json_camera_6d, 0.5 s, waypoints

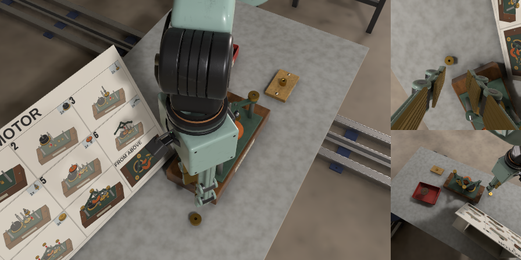R 3 109 796, 0 57 82, -44 -74 51, 42. Camera 834, 0 -58 -81
{"arm": {"position": [0.003, 0.109, 0.796], "rotation": [-0.898, 0.363, -0.250, -0.441, -0.736, 0.514], "gripper": 0.042}}

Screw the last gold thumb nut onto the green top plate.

{"arm": {"position": [0.001, 0.162, 0.834], "rotation": [-0.611, 0.643, -0.462, -0.792, -0.496, 0.355], "gripper": 0.042}}
